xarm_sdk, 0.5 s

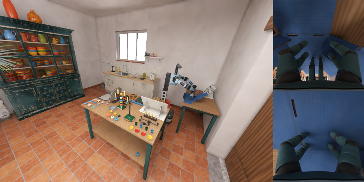R 474 -80 17, 0 0 -100, 13 99 0, 57, tips 18 -36 131, 19 37 131, -19 35 131, -19 -35 131. L 500 62 52, -3 -25 -97, 99 -13 0, 56, tips 19 37 131, 19 -36 131, -19 -36 131, -19 35 131. Base. Camera 70 -2264 958, -36 84 -40, 91 41 5
right.set_servo_cartesian([473.9, -80.5, 17.1, 179.8, 0.0, 172.7])
right.set_gripper_position(431)
right.move_thumb(18.4, -35.9, 130.8)
right.move_index(18.6, 37.0, 131.2)
right.move_middle(-18.6, 35.5, 131.0)
right.move_ring(-18.6, -35.5, 130.8)
left.set_servo_cartesian([500.4, 62.3, 52.3, -180.0, 14.7, 82.6])
left.set_gripper_position(426)
left.move_thumb(18.6, 36.6, 130.9)
left.move_index(18.6, -35.6, 131.1)
left.move_middle(-18.6, -36.4, 131.4)
left.move_ring(-18.6, 35.1, 131.4)
base.move(0.0, 0.0, 0.0)

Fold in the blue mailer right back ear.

right.set_servo_cartesian([472.9, -81.4, 9.2, 180.2, 0.0, 172.8])
right.set_gripper_position(429)
right.move_thumb(17.7, -34.4, 131.2)
right.move_index(18.6, 38.6, 131.2)
right.move_middle(-18.6, 31.4, 131.2)
right.move_ring(-18.6, -36.2, 130.9)
left.set_servo_cartesian([445.6, 71.5, 118.2, -188.6, 10.6, 81.8])
left.set_gripper_position(427)
left.move_index(18.6, -35.4, 131.2)
left.move_middle(-18.6, -36.2, 131.6)
left.move_ring(-18.6, 36.2, 130.7)
base.move(0.1, 0.0, 0.0)
